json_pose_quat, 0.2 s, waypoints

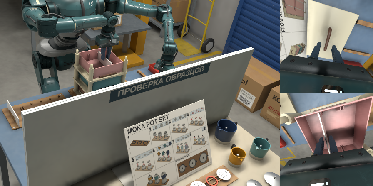R 352 30 223, -2 0 -100, 0 -100 0, 19. L 517 302 93, 1 0 -100, -100 -1 -1, 36. Base. Camera 1571 -776 1067, -61 54 -58, 58 80 14
{"right": {"position": [0.352, 0.030, 0.223], "rotation": [0.002, 1.000, 0.001, -0.008], "gripper": 0.019}, "left": {"position": [0.517, 0.302, 0.093], "rotation": [0.001, -0.709, 0.705, -0.004], "gripper": 0.036}, "base": [0.000, 0.000, 0.000]}

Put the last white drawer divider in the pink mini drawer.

{"right": {"position": [0.348, -0.079, 0.263], "gripper": 0.026}, "left": {"position": [0.518, 0.303, 0.093], "rotation": [0.004, -0.710, 0.705, -0.004]}}
